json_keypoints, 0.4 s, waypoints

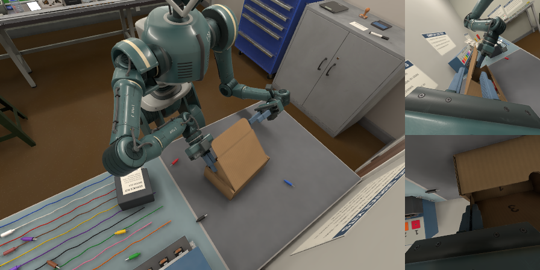R 409 -174 103, 87 -5 -50, 5 100 -1, 2. L 406 68 180, -6 -100 0, -64 3 -77, 36. Base. Camera 588 -535 813, -35 49 -79, 74 67 9
{"right": {"points": [305.3, -168.5, 162.3, 408.6, -185.4, 102.7, 409.7, -163.3, 102.5]}, "left": {"points": [412.4, 187.8, 180.2, 387.7, 69.0, 158.8, 423.4, 67.0, 202.1]}, "base": [0.0, 0.0, 0.000]}

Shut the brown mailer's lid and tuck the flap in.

{"right": {"points": [306.0, -169.0, 162.4, 408.9, -184.8, 101.9, 409.9, -164.8, 101.7]}, "left": {"points": [410.0, 169.0, 179.8, 391.1, 49.9, 164.9, 415.4, 48.5, 194.3]}}
